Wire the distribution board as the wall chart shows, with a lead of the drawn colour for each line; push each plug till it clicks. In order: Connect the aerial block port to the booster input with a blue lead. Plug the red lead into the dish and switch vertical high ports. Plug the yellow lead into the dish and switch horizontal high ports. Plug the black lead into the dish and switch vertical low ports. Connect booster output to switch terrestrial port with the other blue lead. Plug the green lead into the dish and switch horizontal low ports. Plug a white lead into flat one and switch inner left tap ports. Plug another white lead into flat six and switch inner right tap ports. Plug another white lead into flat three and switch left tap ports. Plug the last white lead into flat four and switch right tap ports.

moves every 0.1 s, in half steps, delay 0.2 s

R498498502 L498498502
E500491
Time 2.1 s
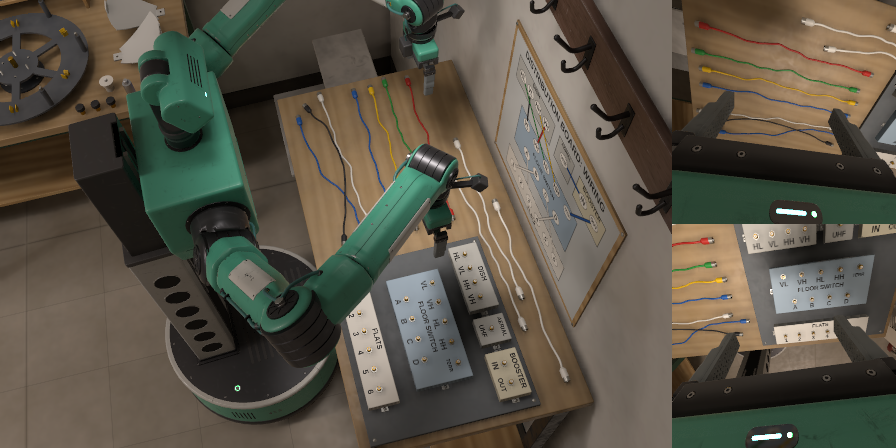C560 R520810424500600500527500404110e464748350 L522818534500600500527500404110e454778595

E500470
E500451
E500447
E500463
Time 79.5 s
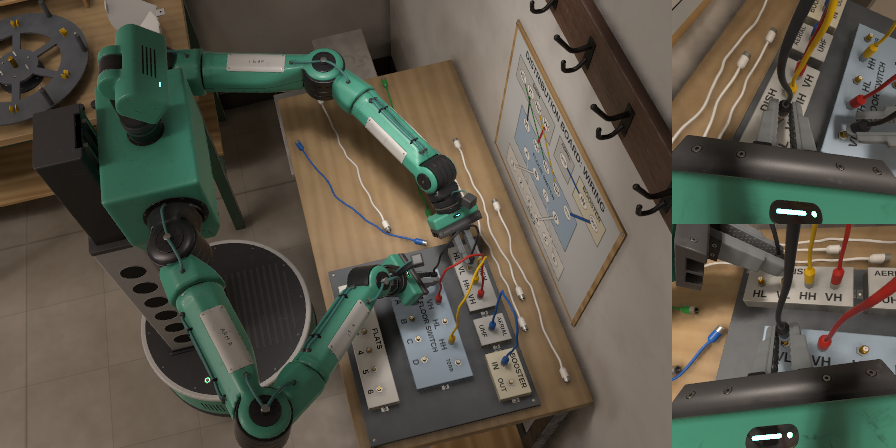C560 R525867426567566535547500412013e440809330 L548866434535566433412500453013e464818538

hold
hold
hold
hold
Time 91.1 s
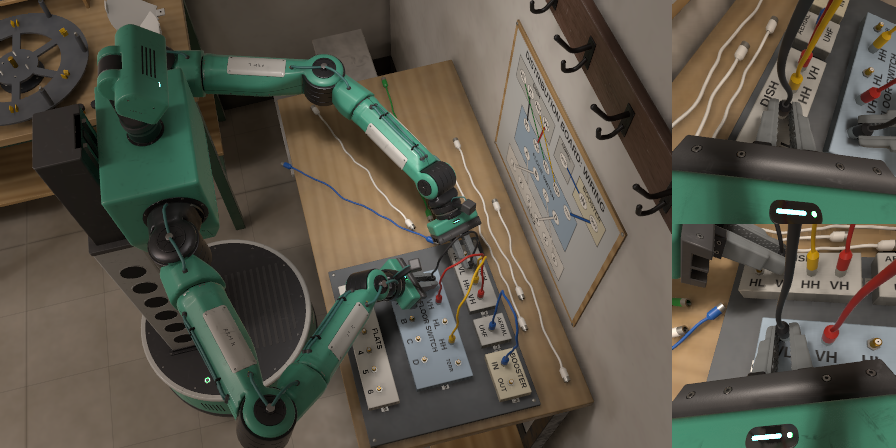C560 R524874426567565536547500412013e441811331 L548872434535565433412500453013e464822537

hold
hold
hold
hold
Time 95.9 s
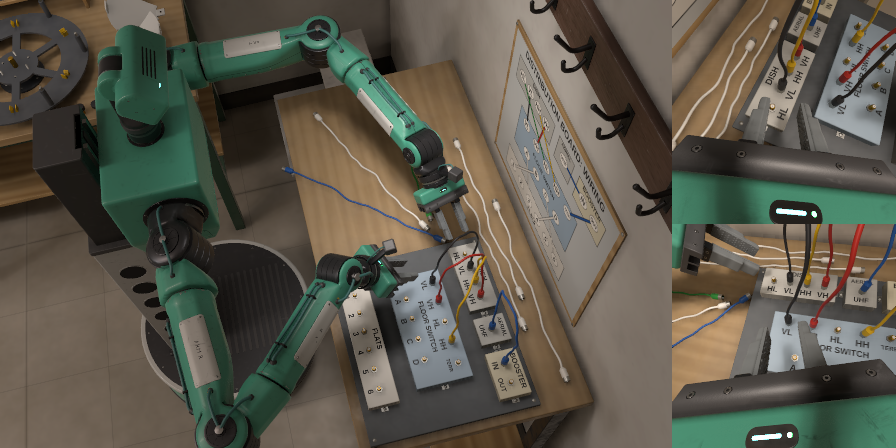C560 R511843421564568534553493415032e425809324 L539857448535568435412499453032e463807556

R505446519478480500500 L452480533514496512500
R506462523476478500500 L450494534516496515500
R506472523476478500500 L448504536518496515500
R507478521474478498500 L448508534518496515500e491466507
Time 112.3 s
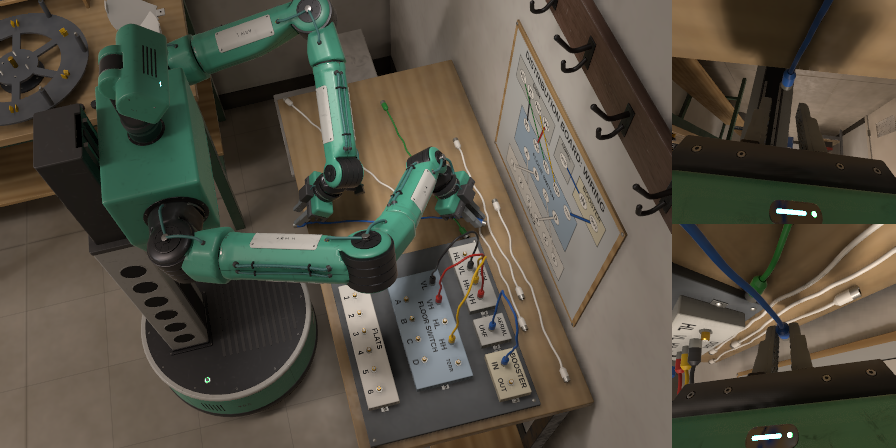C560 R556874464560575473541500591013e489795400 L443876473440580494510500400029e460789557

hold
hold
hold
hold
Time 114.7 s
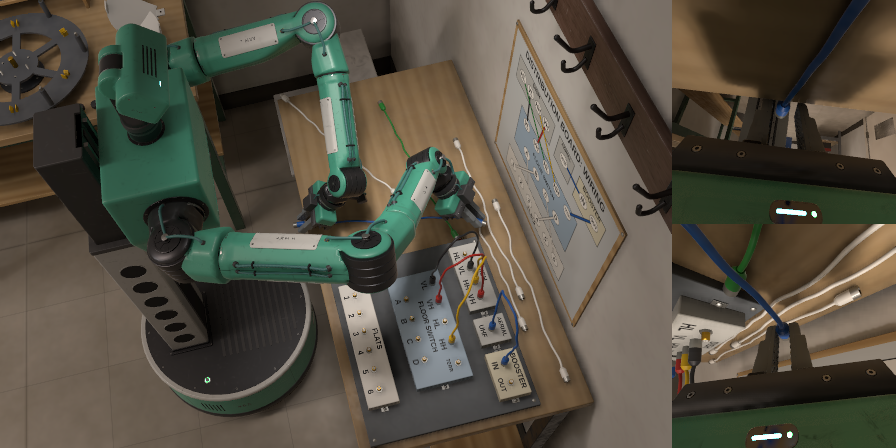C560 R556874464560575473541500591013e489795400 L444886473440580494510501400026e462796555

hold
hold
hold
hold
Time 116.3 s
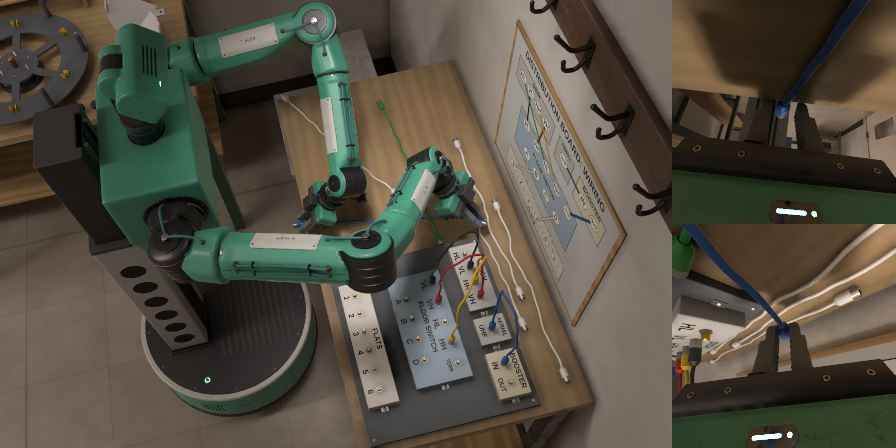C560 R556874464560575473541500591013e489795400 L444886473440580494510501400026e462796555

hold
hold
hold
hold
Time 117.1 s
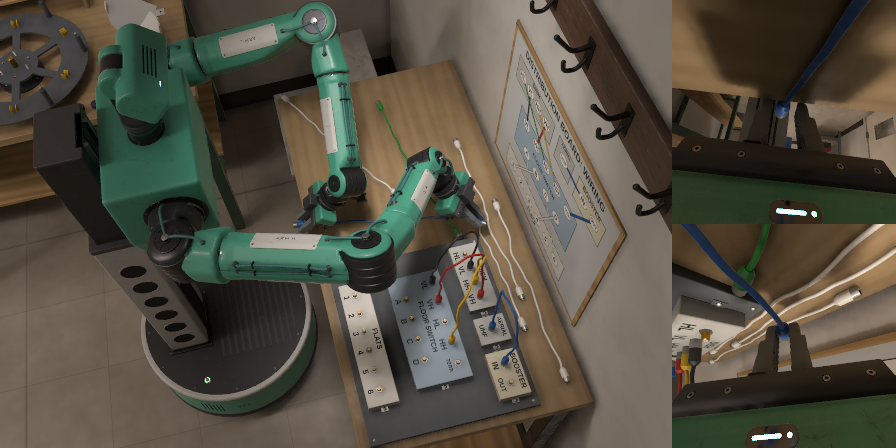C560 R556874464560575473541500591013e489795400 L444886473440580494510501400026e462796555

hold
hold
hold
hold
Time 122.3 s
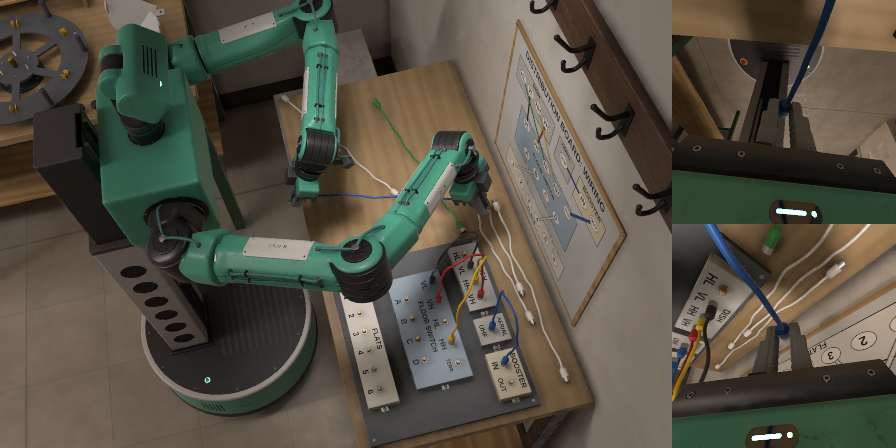C560 R556852461536592485541499591013e485787392 L445853472467594496510500400013e460798566

R500416462515502521500 L524416476502502476500
R499420455517504519500 L527420472502502476500
R500432447517506521500 L529432468502500474500
R499448441519506523500e494498485 L532448463501500472500
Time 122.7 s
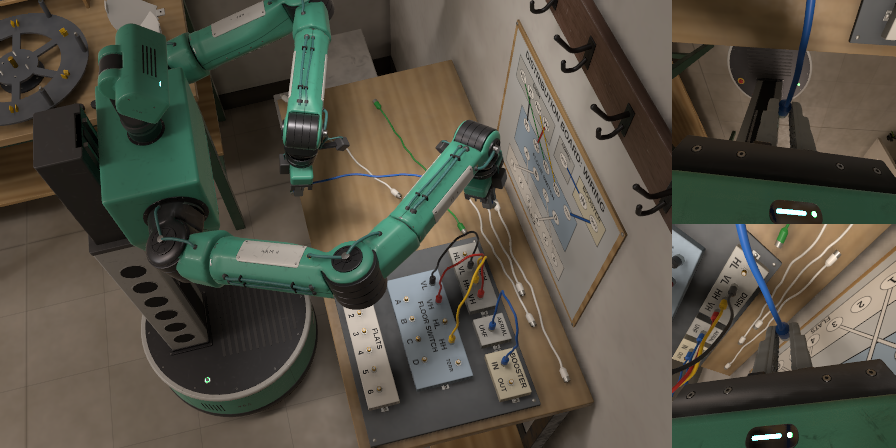C560 R557834454520598496543495590013e482783387 L450833467485599498509500400013e458781560

R501466433519508521500e495504481 L539466460501502472500
R502478423521510522500e494516475 L543480456501502472500
R502486415523512522500e496522473 L546486451501502472500
R502488411521514522500e494520477 L549488447501502472500
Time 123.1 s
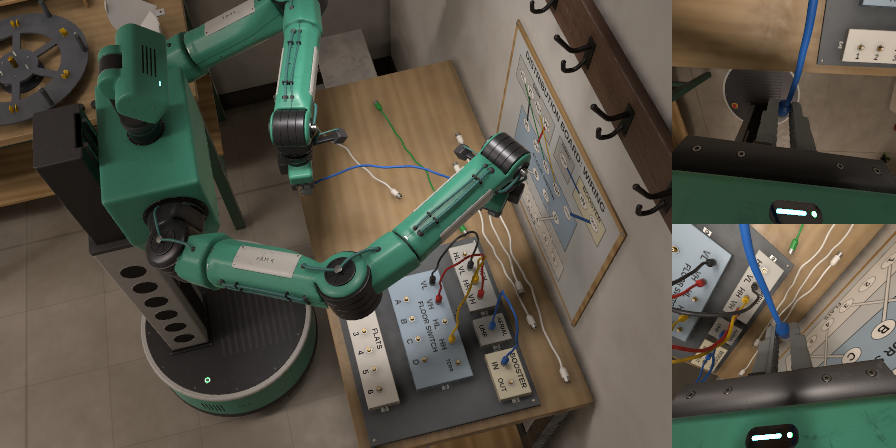C560 R557822440503599510549490587013e480782381 L458821458505600500508499400013e455770551

R502486411521516520500e499518484 L551488445501502472500
R502486413521516520500e501518492 L554486444499504471500
R501486419519516519500 L551486445498504475500
R501488429516514517500 L547488449500502478500
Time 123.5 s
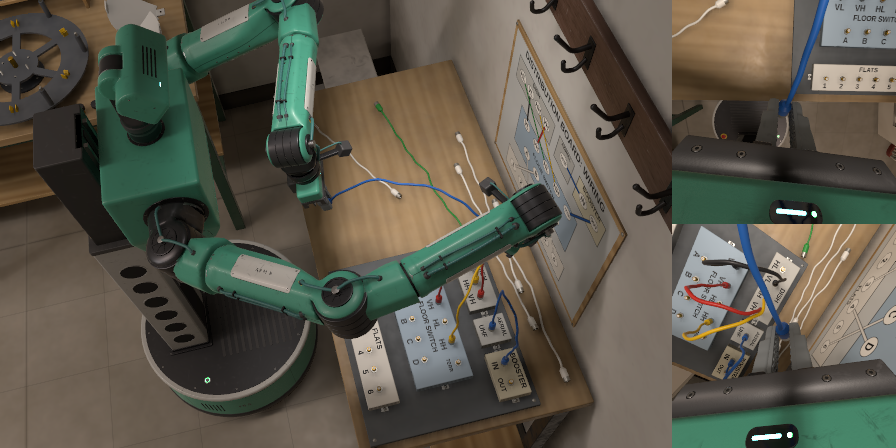C560 R559819420489595528560484579013e478786374 L470819446526597501507499400013e453765539

R499492455508510511500 L532492467501500484500
hold
R493496503
L497498506
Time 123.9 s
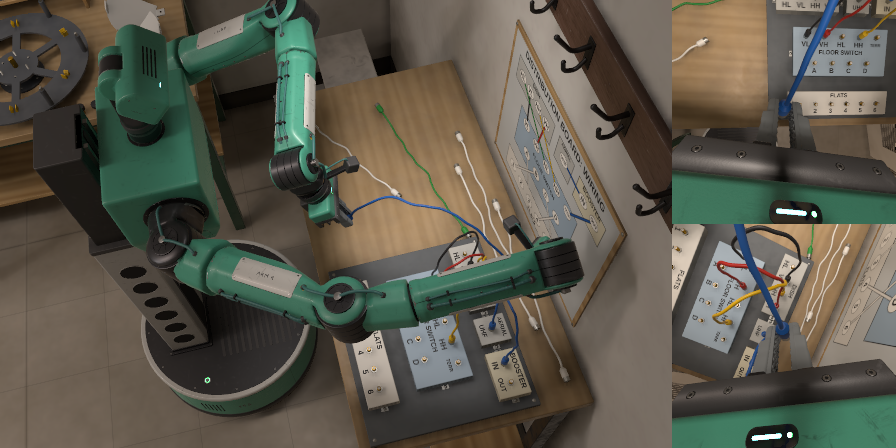C560 R560817405481589541570483570013e479789374 L480817435541591500505498400013e451763528

L498498502
hold
hold
R496498501 L496498501
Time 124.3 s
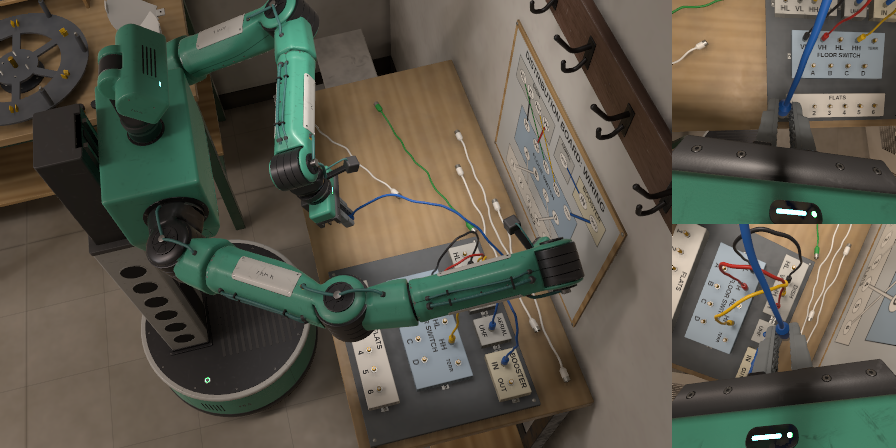C560 R559817405481589540570483570013e479789374 L480817435541591500505498400013e451763528

hold
hold
hold
hold
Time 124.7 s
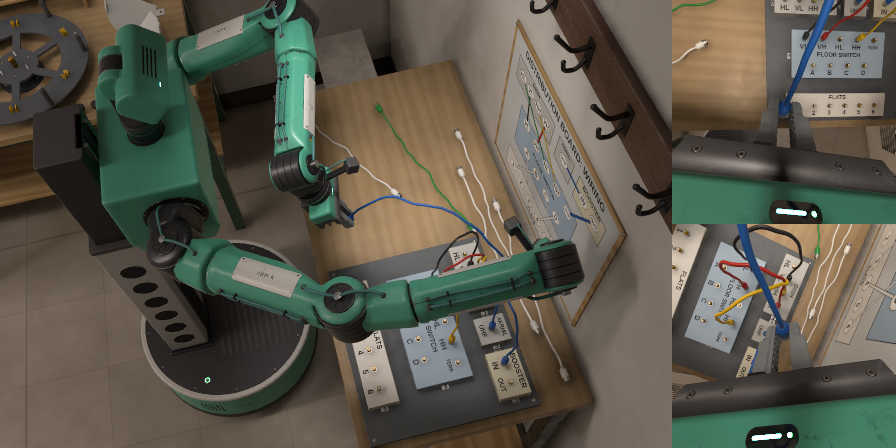C560 R559817404481589541570483570013e479789374 L480817435541591500505498400013e451763528

hold
B500498500
B500492500
B500482500
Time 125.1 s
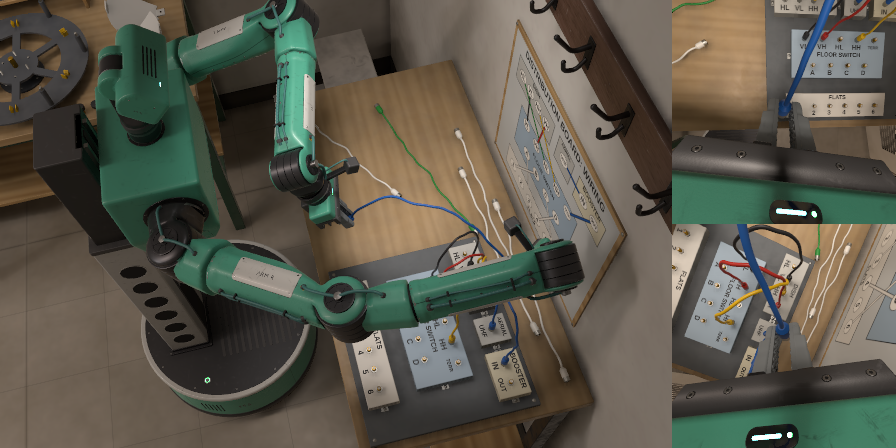C560 R560817404481589541570483570013e479789374 L480817435541591500505498400013e451763528

B500472500
B500462500
B500454500
B500449500
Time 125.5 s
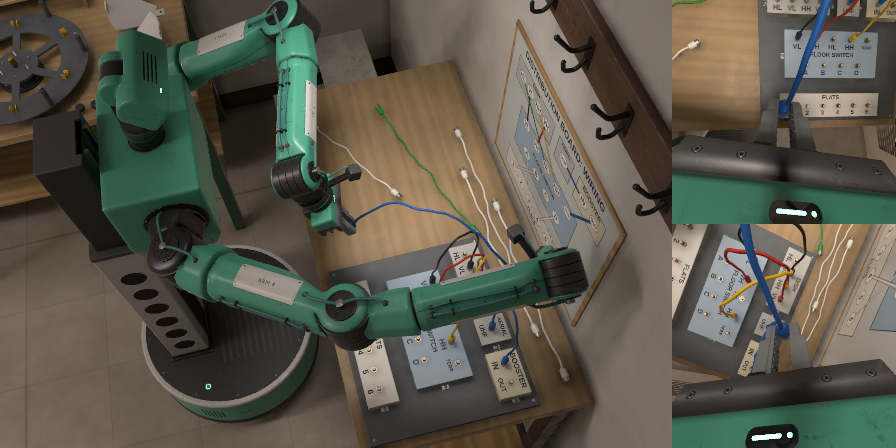C560 R561817398481590540570484570013e480789367 L482817429541591500505498400013e453763520

B500445500
B500442500
B500442500
B500444500
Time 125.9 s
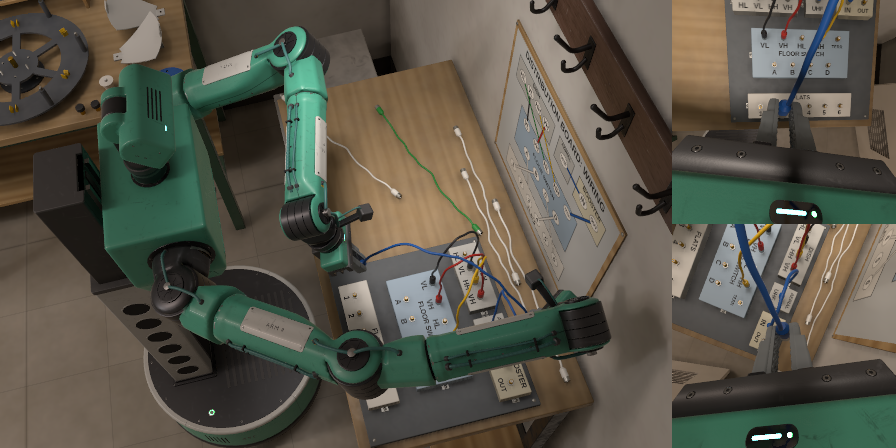C560 R566817375481589541570483570013e485789345 L487817406541591500505498400013e458763498

B500447500
B500452500
B500459500
B500468500
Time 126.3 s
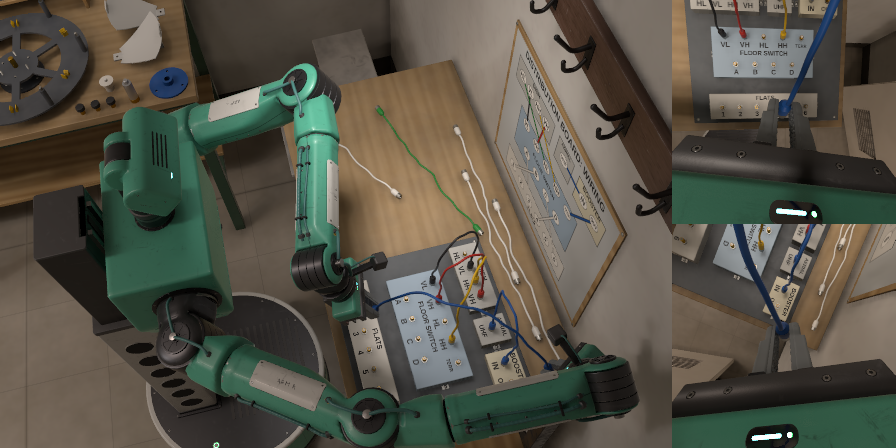C560 R572817351481589541570483570013e491789321 L492817381541591500505498400013e463763474

B500478500
B500489500
hold
hold
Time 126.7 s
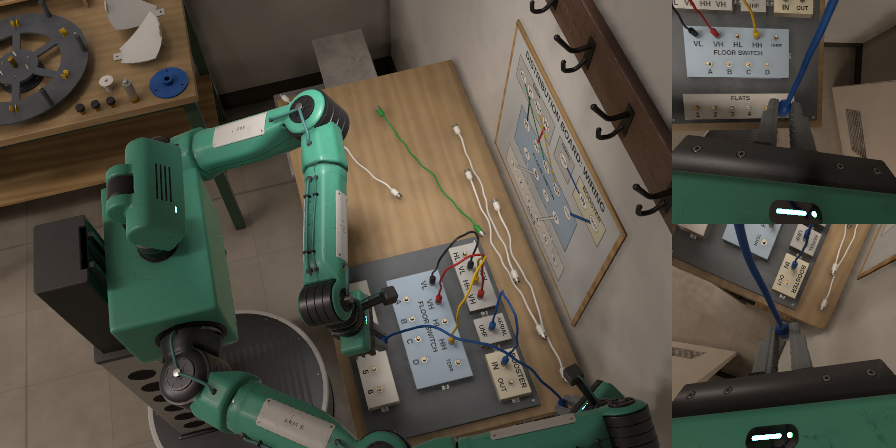C560 R575817336481589541570483570013e494789306 L496817367541591500505498400013e467763460

hold
hold
hold
hold
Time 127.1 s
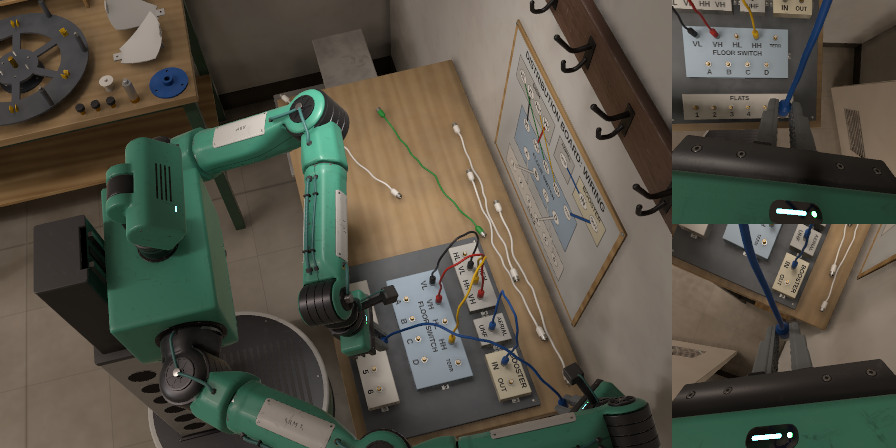C560 R575817337481589540570484570013e494789306 L495817367541591500505498400013e467763460

hold
hold
hold
hold
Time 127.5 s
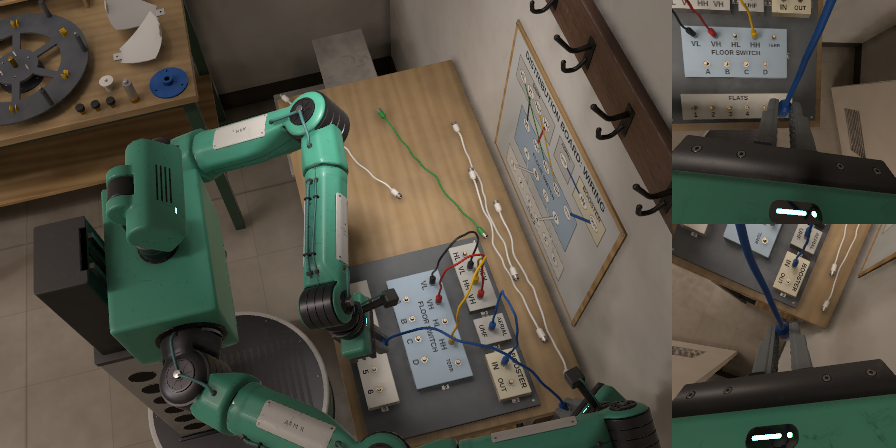C560 R575817336481589541570483570013e494789305 L496817366541591500505498400013e467763459

R496498499
hold
R490496513504506503500 L511498506501500496500
R483496530507512509500 L531500511500502490500
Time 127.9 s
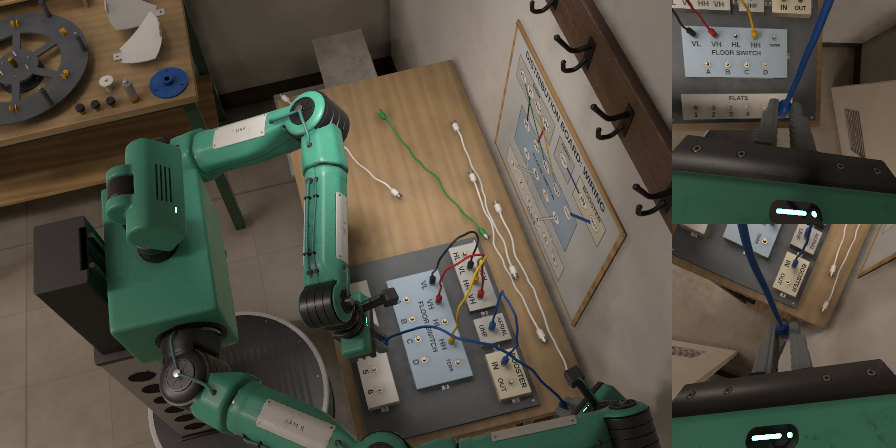C560 R575817336481589541570483570013e494789306 L496817367541591500505498400013e467763459

R479496539510518512500 L548500514501504484500
R476498547512522514500 L558500517501504480500
R474498548514524516500 L560500518501504480500
R474498548514524516500 L560500518501504480500e502502512
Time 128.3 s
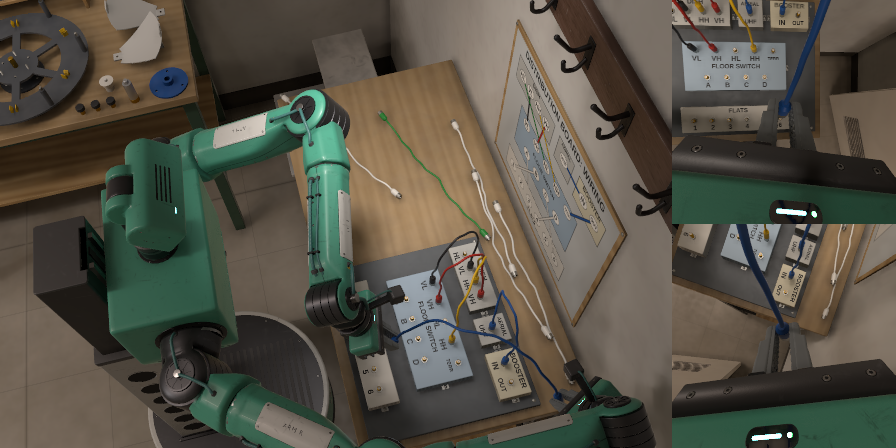C560 R573817341479586546576484563013e493790303 L502817368548588500503498400013e467763461

R476498549514524514500e491512480 L562498520499504480500e502502512
R476498551514522514500 L560498520499504480500e504506511
R476498551514522516500 L560498520501504480500e507508509
R476498549514524516500 L560498518501504480500e507510507
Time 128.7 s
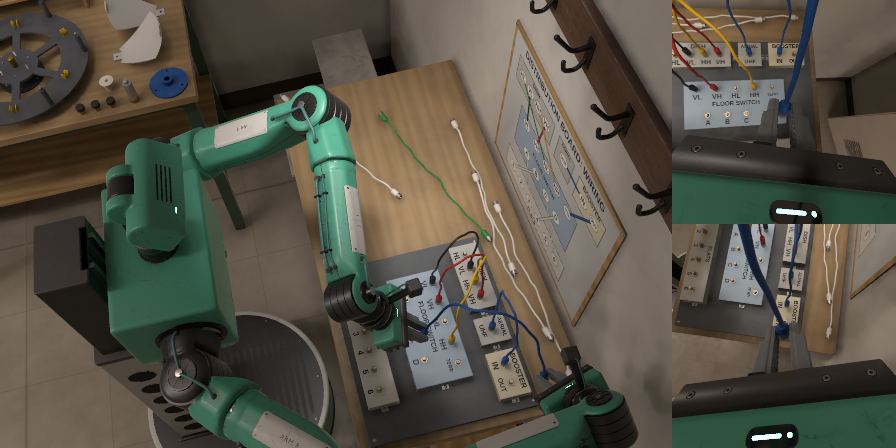C560 R568817352479578559588489546013e490794296 L517817372560580499500498400013e467764464

R479506545512522514500 L554506515501502482500e507514505
R482518538510518512500 L548516514501502484500e510520504
R485538528509514508500 L535538512500502488500e512526502
R491562517505508505500 L517564509499502492500e514532498
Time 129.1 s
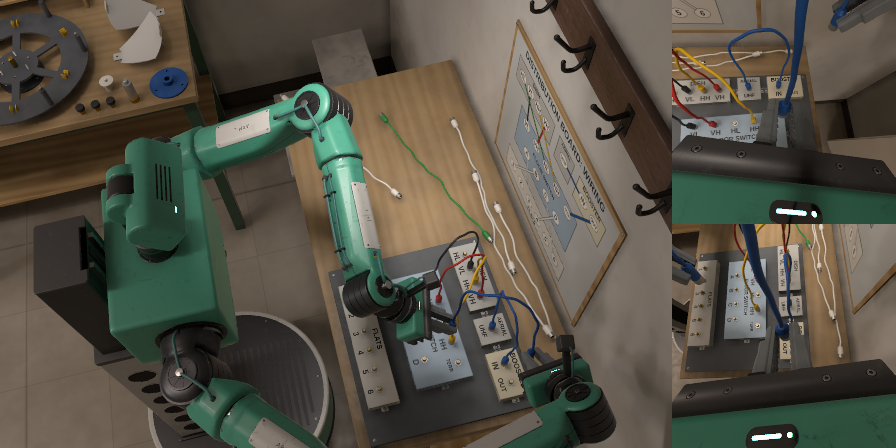C560 R563818362481570569596497529013e487797291 L530818376571570498498500400013e469765466

R495582507 L504582503e517540493
R496592501 L500588502e520548489
R496596501 L496594501e520554487
R496594501 L496594501e519554485
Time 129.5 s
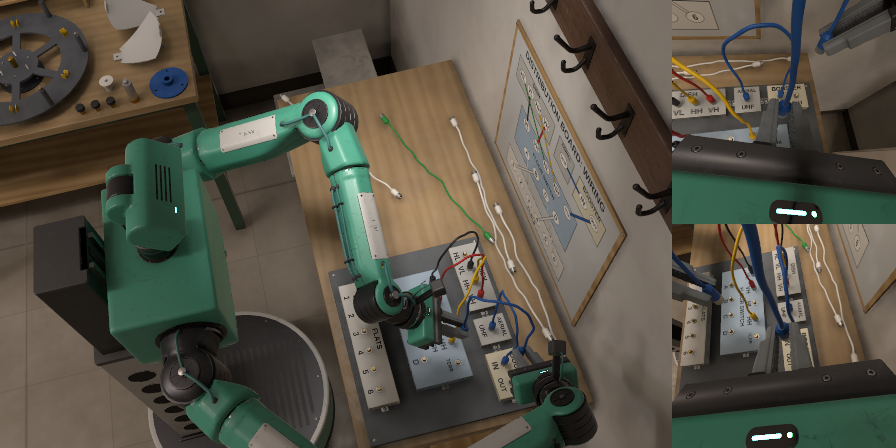C560 R561832366483566574597500523013e485803287 L536832377576565497496500400013e471771466

R498592502 L496590501e517554484
R498588502 L496586501e515554484
R496574501 L496574501e510548485
R496556501 L498556502e508540487
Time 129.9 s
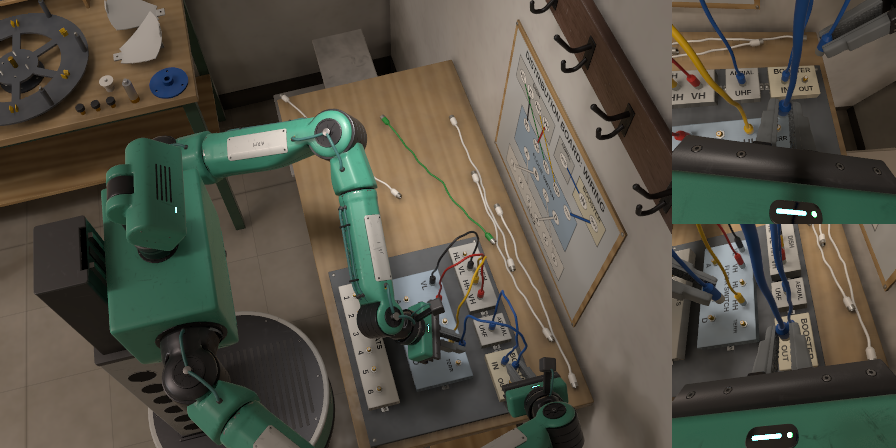C560 R561853366483565574597500523013e485811287 L536853377576565497496500400013e475782463

R496534501 L498532502e505526493
L496512501e503514494
Le501504496
hold
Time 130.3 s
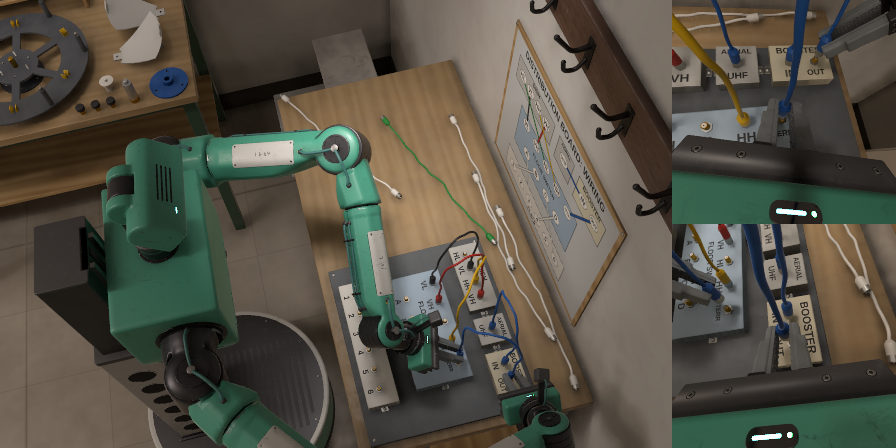C560 R561867366483565574597500523013e486817288 L536866377576565497496500400013e477790461

hold
hold
hold
R498496502 L499496504
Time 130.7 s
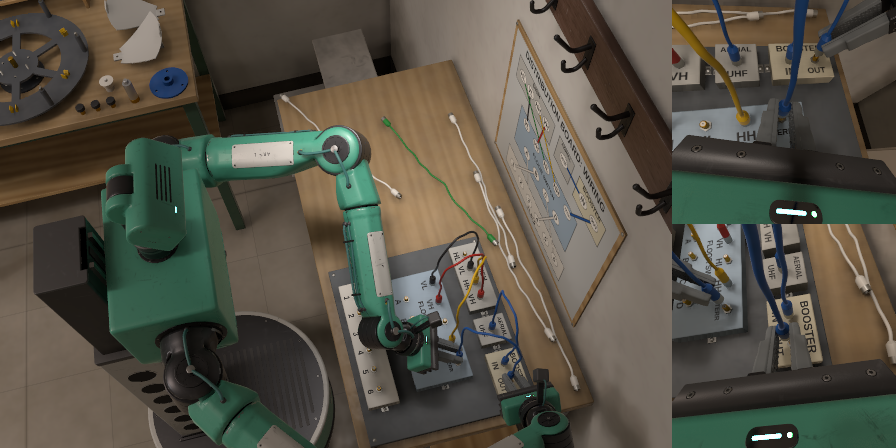C560 R561867366483566573597500523013e486817288 L536867377575566497496500400013e477790461

hold
R497496504 L498496502
hold
hold
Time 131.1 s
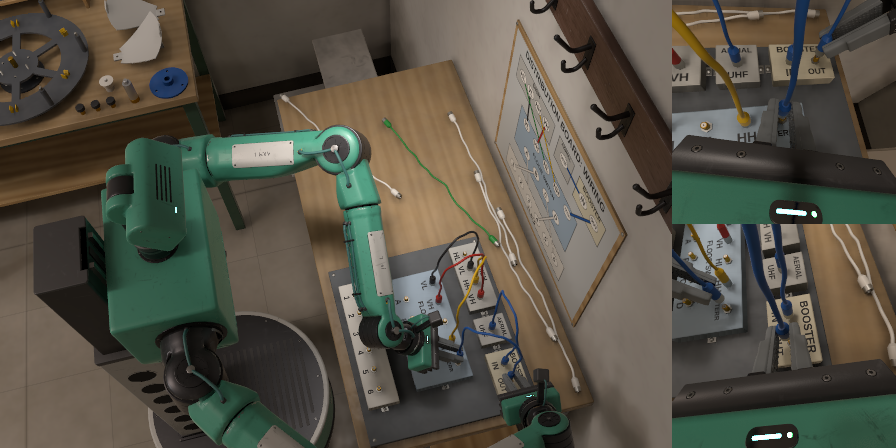C560 R561867366483566573597500523013e486817288 L536866377575566497496500400013e477790461

hold
hold
hold
hold
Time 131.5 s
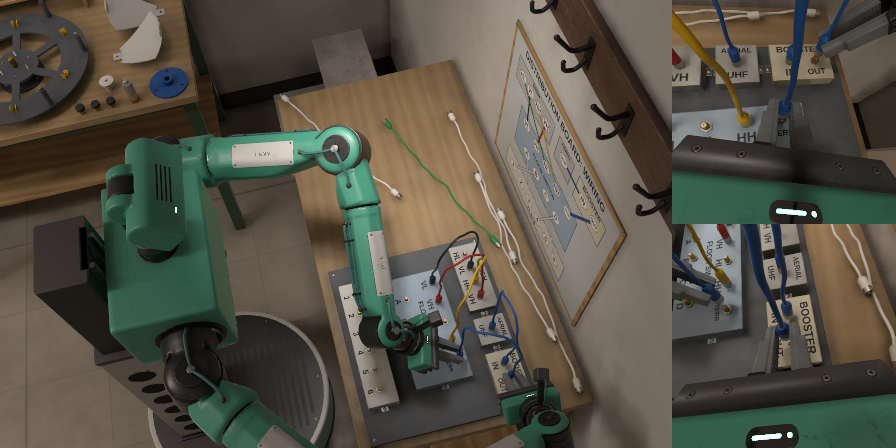C560 R561867366483566573597500523013e486817288 L536866377575566497496500400013e477790461

hold
hold
hold
hold
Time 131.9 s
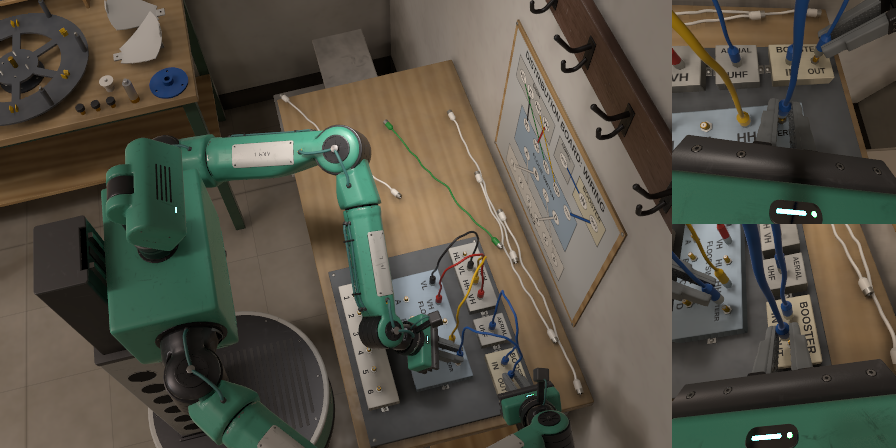C560 R561867366483566573597500523013e486817288 L536866377575566497496500400013e477790461

hold
hold
hold
hold
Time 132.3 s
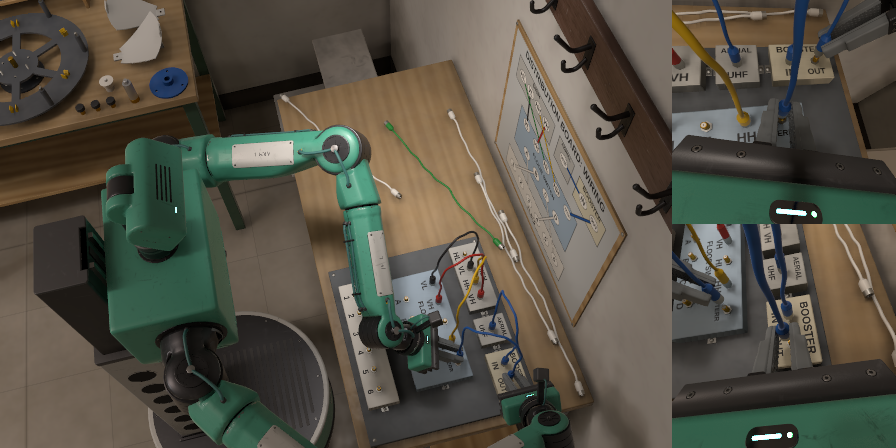C560 R561867366483566573597500523013e486817288 L536866377575566497496500400013e477790461

hold
hold
hold
hold
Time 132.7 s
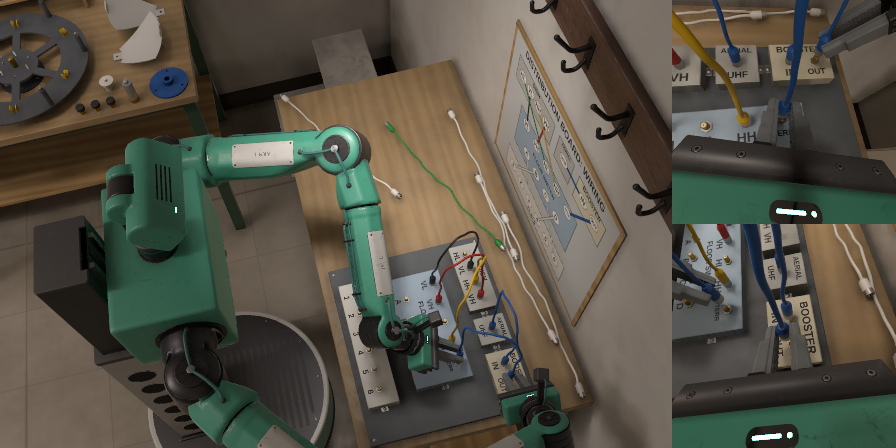C560 R561867366483566573597500523013e486817288 L536866377575566497496500400013e477790461

hold
hold
hold
hold
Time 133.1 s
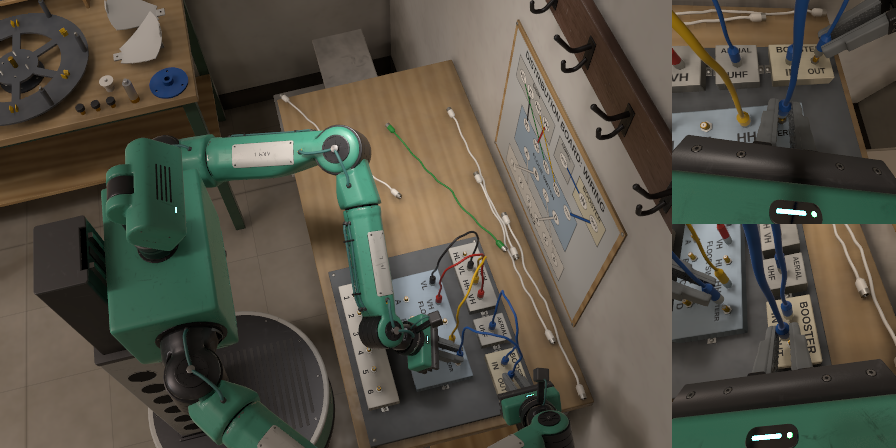C560 R561867366483566573597500523013e486817288 L536866377575566497496500400013e477790461

hold
hold
hold
hold
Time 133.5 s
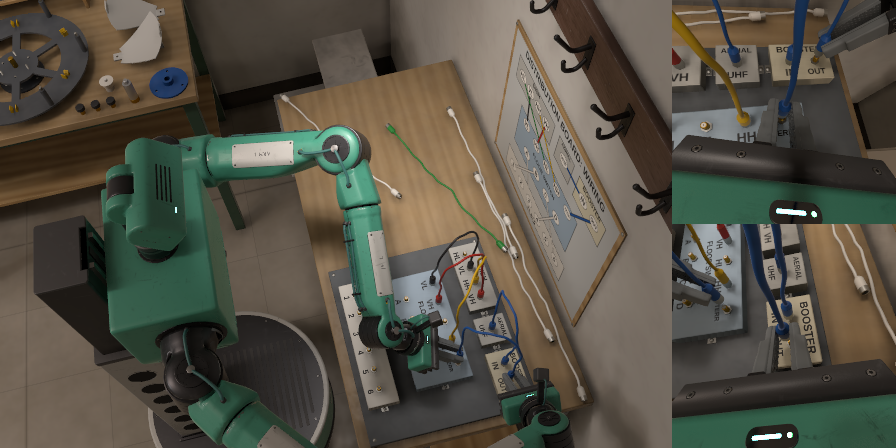C560 R561867366483566573597500523013e486817288 L536866377575566497496500400013e477790461

hold
hold
hold
hold
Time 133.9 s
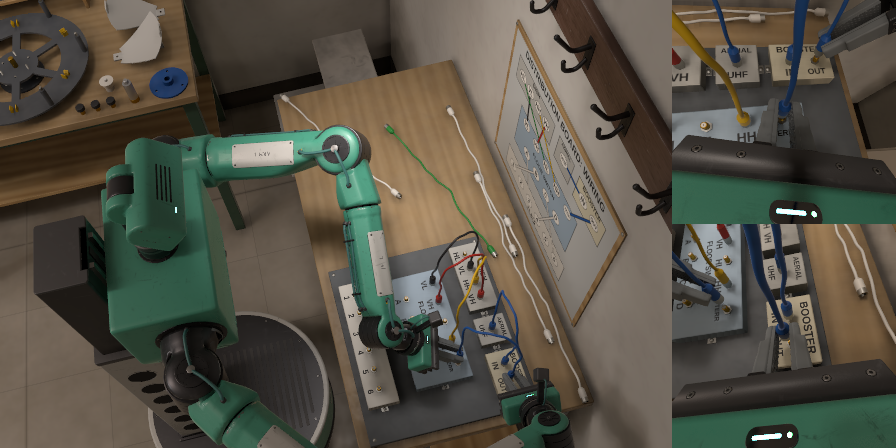C560 R561867366483566573597500523013e486817288 L536866377575566497496500400013e477790461

hold
hold
hold
hold
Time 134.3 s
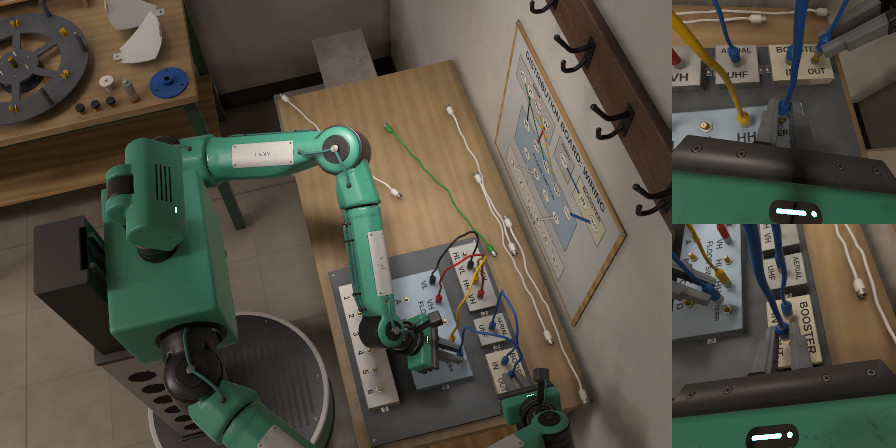C560 R561867366483566573597500523013e486817288 L536866377575566497496500400013e477790461

hold
hold
hold
hold
